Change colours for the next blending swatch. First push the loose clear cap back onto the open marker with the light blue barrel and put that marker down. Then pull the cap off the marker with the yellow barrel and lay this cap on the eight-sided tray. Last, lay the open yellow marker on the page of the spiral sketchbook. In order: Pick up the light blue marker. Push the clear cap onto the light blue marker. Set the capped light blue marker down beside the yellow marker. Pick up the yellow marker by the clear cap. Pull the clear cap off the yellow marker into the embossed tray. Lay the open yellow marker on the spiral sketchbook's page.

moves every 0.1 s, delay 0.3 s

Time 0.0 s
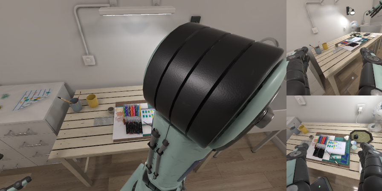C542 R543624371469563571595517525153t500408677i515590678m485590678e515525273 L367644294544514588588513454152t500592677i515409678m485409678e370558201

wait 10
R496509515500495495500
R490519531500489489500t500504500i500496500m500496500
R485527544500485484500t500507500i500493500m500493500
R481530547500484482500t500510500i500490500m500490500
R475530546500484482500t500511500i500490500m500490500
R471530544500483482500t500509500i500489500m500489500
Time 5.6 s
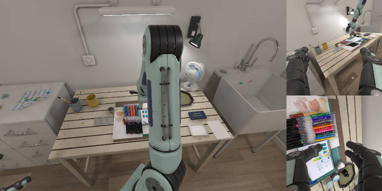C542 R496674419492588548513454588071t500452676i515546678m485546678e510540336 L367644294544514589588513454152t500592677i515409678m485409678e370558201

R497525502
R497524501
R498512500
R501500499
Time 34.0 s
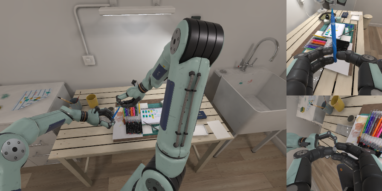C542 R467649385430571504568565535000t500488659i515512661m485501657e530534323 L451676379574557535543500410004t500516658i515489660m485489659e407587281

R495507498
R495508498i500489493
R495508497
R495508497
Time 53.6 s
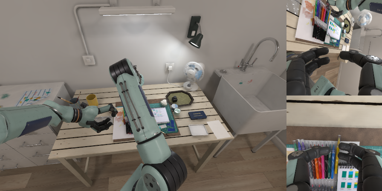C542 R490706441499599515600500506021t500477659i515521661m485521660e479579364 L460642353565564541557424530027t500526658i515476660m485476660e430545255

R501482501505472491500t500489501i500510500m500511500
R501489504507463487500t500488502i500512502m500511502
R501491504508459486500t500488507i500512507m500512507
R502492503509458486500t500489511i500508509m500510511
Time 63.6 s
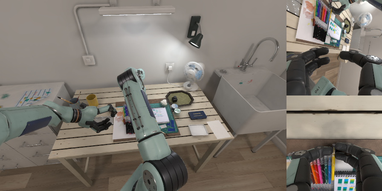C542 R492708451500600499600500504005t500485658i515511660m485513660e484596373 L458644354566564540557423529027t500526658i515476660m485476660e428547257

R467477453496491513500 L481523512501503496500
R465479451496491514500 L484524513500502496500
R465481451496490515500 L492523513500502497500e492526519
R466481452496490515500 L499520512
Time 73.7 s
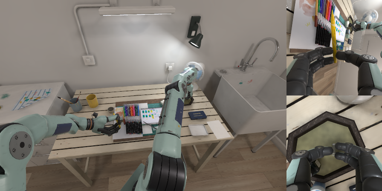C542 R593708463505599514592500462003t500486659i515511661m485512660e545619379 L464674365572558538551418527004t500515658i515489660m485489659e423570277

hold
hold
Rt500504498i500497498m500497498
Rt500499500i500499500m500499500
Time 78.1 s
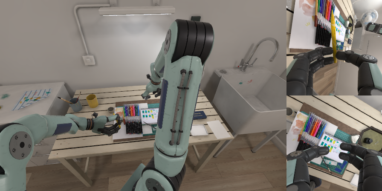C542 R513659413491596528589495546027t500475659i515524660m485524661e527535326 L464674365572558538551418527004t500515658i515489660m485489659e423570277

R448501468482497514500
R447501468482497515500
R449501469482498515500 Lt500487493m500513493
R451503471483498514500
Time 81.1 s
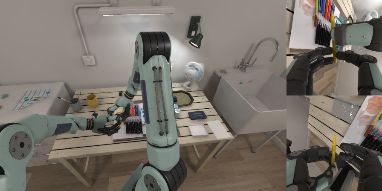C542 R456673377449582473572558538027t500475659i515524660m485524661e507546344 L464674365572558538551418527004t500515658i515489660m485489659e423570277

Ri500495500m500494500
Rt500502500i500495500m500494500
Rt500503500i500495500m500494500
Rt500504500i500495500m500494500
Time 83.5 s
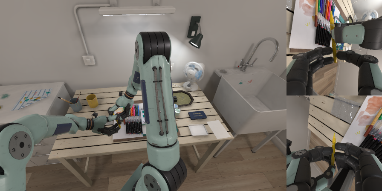C542 R456673377449582473572558539003t500485659i515510660m485511661e507546344 L464674365572558538551418527008t500517659i515487660m485487660e423570277

Rt500503498i500498498 Lt500507500i500488500m500491501
Rt500504498i500497498m500495498 Lt500502500i500495500
hold
Rt500505497i500496498 L499499499
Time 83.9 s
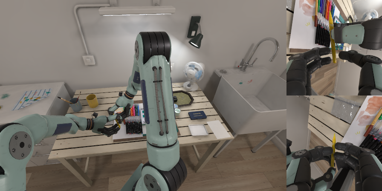C542 R456673377449582473572558538003t500485659i515510660m485510661e507546344 L464674365572558538551418527025t500526659i515478660m485479659e423570277

L492494496
Rt500507496i500495497m500494497 L484487491
L475480486
R502500501502500499500 L470476484
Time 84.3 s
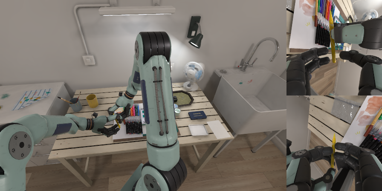C542 R456673377449582473572558538003t500485659i515510660m485510661e507546344 L464673365572558538551418527028t500526658i515475660m485476660e423570277

R514499508511497493500t500508495i500494497m500493496 L471478485
R528498514521493488500 L476481487e492488487
R536498518527491485500 L482485489e495492491
R539499520529491483500 L488489492
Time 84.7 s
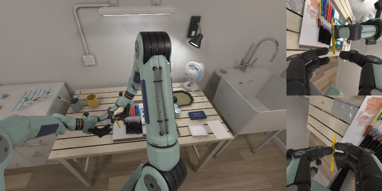C542 R457673378451583475573555540003t500485659i515510660m485510661e507545344 L453665359572558539551418527028t500526658i515475660m485476660e418564271

R535499520527492484500 L493495496
R529499517524493486500
R529501516522493487500
R535506520519490487500
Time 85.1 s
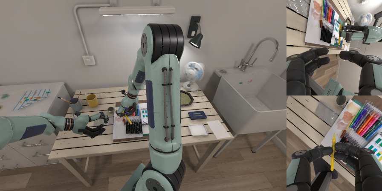C542 R472673386472596504575520564003t500485659i515510660m485510661e512538333 L446659356572558539551418527028t500526658i515475660m485476660e416560266

R539510522515488488500 L500500500
R533512519507490491500
R523511513500493495500
R517510510496495497500
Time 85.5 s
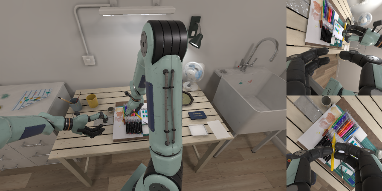C542 R486674395486595529566487574003t500485659i515510660m485510661e512534327 L446659356572558538551418527028t500526658i515475660m485476660e415560266

R516510510495495498500e505509516
R516510510495495498500e502509515
R515510510495494498500e501510515
R522514513494492497500e499514521
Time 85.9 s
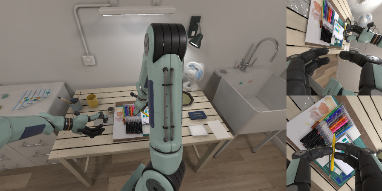C542 R496679400490596527557483580003t500485659i515510660m485510661e514537333 L446659356572558538551418527028t500526658i515475660m485476660e415560266

R529519518491490496500e495520529
R533523522490489496500e496526535
R532526521490489497500e498531536
R530528518491490497500
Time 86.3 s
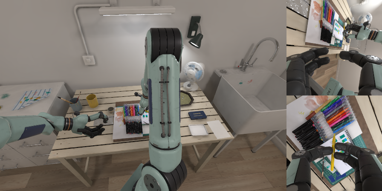C542 R504684405491598518548488587002t500485659i515510660m485510661e514542340 L446659356572558538551418527028t500526658i515475660m485476660e415560266

R519528511494493498500
R508527505
R502521501
R500516500501500499500
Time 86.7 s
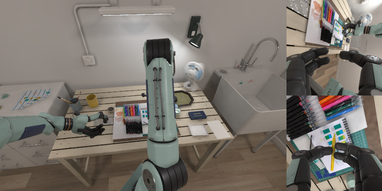C542 R517695412494600502534500594002t500485659i515510660m485510661e513554354 L446659356572558538551418527028t500526658i515475660m485476660e415560266

R499511500
R499509499
hold
hold
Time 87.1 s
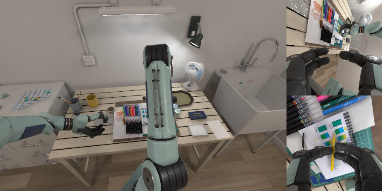C542 R518704413495600501533500594002t500485659i515510660m485510661e513562361 L446659356572558538551418527028t500526658i515475660m485476660e415560266

R500500500
hold
hold
Rt500504498i500497498m500497499
Rt500500501i500499500m500499500
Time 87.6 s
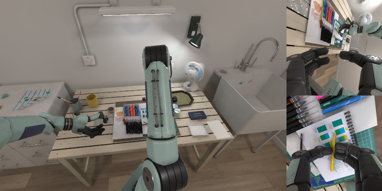C542 R518706413495600502533500594002t500485659i515510660m485509660e512563362 L446659356572558538551418527028t500526658i515475660m485476660e415560266

Rt500499500i500501500m500501500
hold
Rt500498500i500502500m500502500
Rt500498500i500502500m500502500
Rt500495500i500506500m500506500
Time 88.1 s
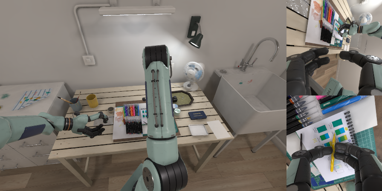C542 R518706413495600502533500594004t500484660i515510660m485510661e512563362 L446659356572558538551418527028t500526658i515475660m485476660e415560266

Rt500493500i500509500m500510500
Rt500494499i500509499
Rt500497499i500506500
hold
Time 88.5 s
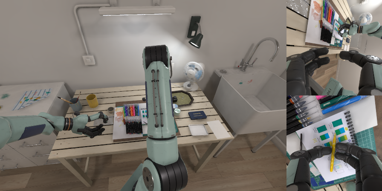C542 R518706413495600502533500594010t500481659i515514660m485514661e512563362 L446659356572558538551418527028t500526658i515475660m485476660e415560266

Rm500501499
hold
hold
hold
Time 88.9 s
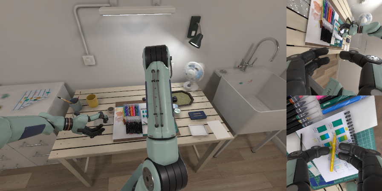C542 R518706413495600502533500594022t500477658i515521660m485521661e513563362 L446659356572558538551418527028t500526658i515475660m485476660e415560266

hold
hold
R500490500t500499500i500502500m500502500
R500478499t500496500i500505500m500505500
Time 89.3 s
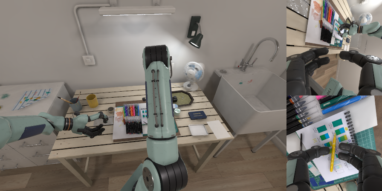C542 R518706413495600502533500594022t500477658i515521660m485521660e513563362 L446659356572558538551418527028t500526658i515475660m485476660e415560266

R500465494502500500500t500492500i500508500m500508500
R500459487505500500500t500489501i500510500m500510500
R500462480508500499500t500489503i500512503m500512503
R500470475509500498500t500489509i500511508m500512509
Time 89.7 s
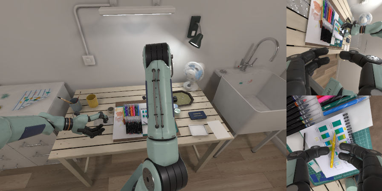C542 R518700412495600502533499594027t500475658i515524660m485524660e513560360 L446659356572558538551418527028t500526658i515475660m485476660e415560266

R499476474510500498500t500493508m500509509
R499482479508500499500t500496505i500505506
R500487484506501499500t500498502
R500491488504501499500t500497501i500501501
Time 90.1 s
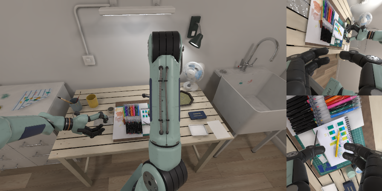C542 R518685404497599514533488594054t500461664i515537665m485538665e516546345 L446659356572558538551418527028t500526658i515475660m485476660e415560266

R500491489504500499500t500500499
R500490489504500499500
R500490490504500499500t500501500
R499492490504500499500
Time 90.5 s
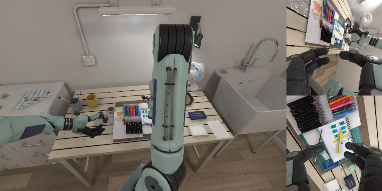C542 R518680398498597523533479592061t500457668i515541669m485541669e519538334 L446659356572558538551418527028t500526658i515475660m485476660e415560266

R500493491503500499500
R500493491503500499500
R500493492503500499500
R499493491503500500500
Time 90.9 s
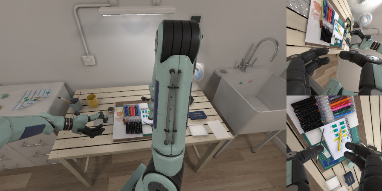C542 R518676394499596529533473590060t500458668i515541669m485541669e520534327 L446659356572558538551418527028t500526658i515475660m485476660e415560266

R500493492503500500500
R500493491503500500500
R500493492503500499500
R499494493503501499500
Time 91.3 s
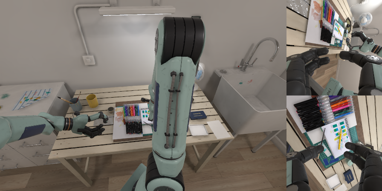C542 R518673390499594533533469589060t500458668i515541669m485541669e520532321 L446659356572558538551418527028t500526658i515475660m485476660e415560266

R500496496
hold
hold
hold
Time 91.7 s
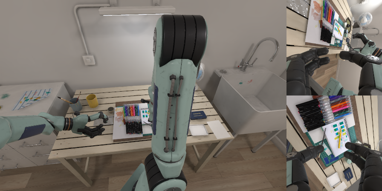C542 R518670387500593538533464587060t500458668i515541669m485541669e518530316 L446659356572558538551418527028t500526658i515475660m485476660e415560266

hold
hold
hold
hold
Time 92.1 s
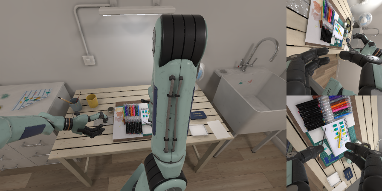C542 R518670387501593538533464587060t500458668i515541669m485541669e518530315 L446659356572558538551418527028t500526658i515475660m485476660e415560266

hold
hold
hold
hold
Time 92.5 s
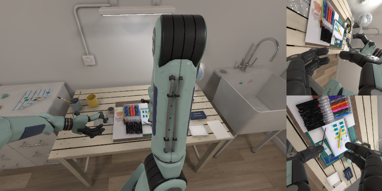C542 R518670387501593538533464587060t500458668i515541669m485541669e518530315 L446659356572558538551418527028t500526658i515475660m485476660e415560266

hold
hold
hold
hold
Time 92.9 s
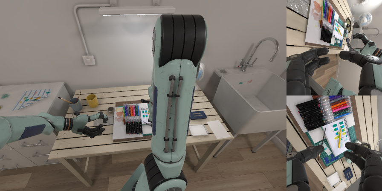C542 R518670387501593538533464587060t500458668i515541669m485541669e518530315 L446659356572558538551418527028t500526658i515475660m485476660e415560266

hold
hold
hold
hold
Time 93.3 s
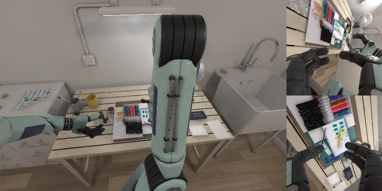C542 R518670387501593538533464587060t500458668i515541669m485541669e518530315 L446659356572558538551418527028t500526658i515475660m485476660e415560266

done
